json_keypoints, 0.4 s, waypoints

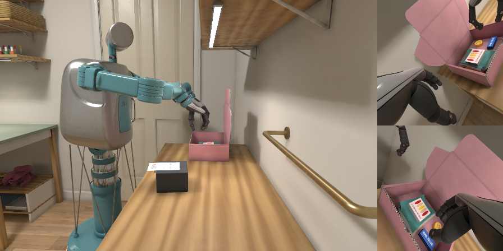R 529 -32 147, 3 0 -100, 96 26 3, 33, tips 15 23 124, 21 71 126, 4 71 125. L 530 254 147, 2 0 -100, -94 34 -2, 72, tips 15 -3 125, 21 -91 126, 4 -90 125. Base. Camera 551 -1184 378, -6 98 -19, 100 6 0
{"right": {"points": [526.2, -32.3, 266.8, 503.7, -38.7, 146.1, 554.9, -24.8, 147.5], "thumb": [14.6, 22.6, 124.3], "index": [21.4, 70.8, 125.8], "middle": [3.7, 70.7, 124.9]}, "left": {"points": [527.6, 254.6, 267.4, 487.0, 269.9, 146.3, 573.8, 238.4, 148.5], "thumb": [15.1, -2.9, 124.5], "index": [21.1, -90.6, 125.7], "middle": [4.0, -90.0, 125.4]}, "base": [0.0, 0.0, 0.000]}

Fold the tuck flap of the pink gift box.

{"right": {"points": [528.2, -58.8, 280.2, 501.6, -59.8, 159.5, 559.4, -45.2, 161.3], "thumb": [14.6, 19.6, 124.3], "index": [21.4, 74.7, 124.8], "middle": [3.7, 74.7, 124.9]}, "left": {"points": [529.5, 246.0, 280.7, 497.9, 251.0, 159.8, 564.3, 228.3, 161.9], "thumb": [15.1, -14.5, 124.5], "index": [21.1, -79.8, 125.7], "middle": [4.0, -77.0, 125.4]}, "base": [-0.1, 0.3, 0.000]}
